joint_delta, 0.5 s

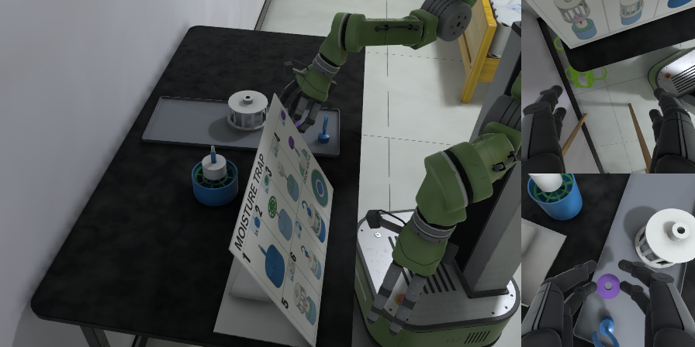R joints -24 -29 45 88 18 -90 134, 486 -61 80, 50 5 -86, 10 -99 0, 30, tips 18 -23 147, 18 23 147, -18 25 147, -18 -25 147. L joints 42 -13 46 82 132 138 142, 394 454 114, 14 2 -99, -57 -81 -9, 126, tips 18 74 147, 18 -74 147, -18 -74 147, -18 74 147. Torso joints 710. Base. Camera 684 889 823, -10 -72 -69, -99 13 1

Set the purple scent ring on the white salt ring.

R588653529415752364189501t500500500i500500500m500493498r500507498 B500500500
